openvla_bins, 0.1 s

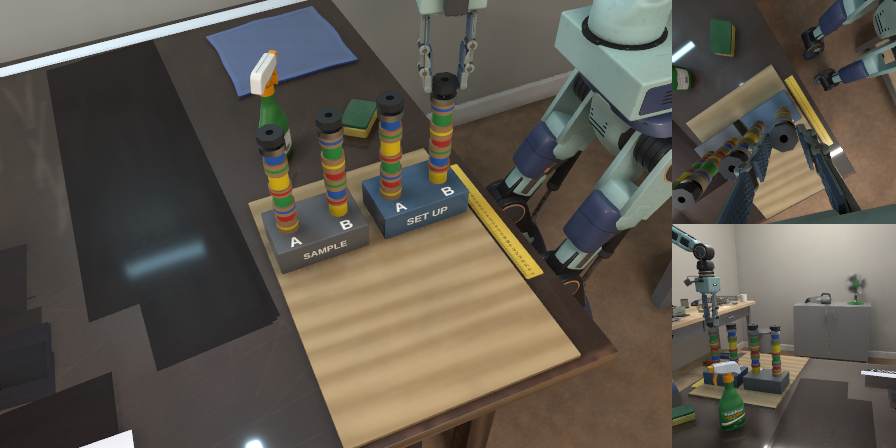R 174 -237 937, 8 68 73, 100 -9 -2, 42. Camera 834, -8 -67 -74

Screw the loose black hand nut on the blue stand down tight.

128 128 128 131 155 156 61
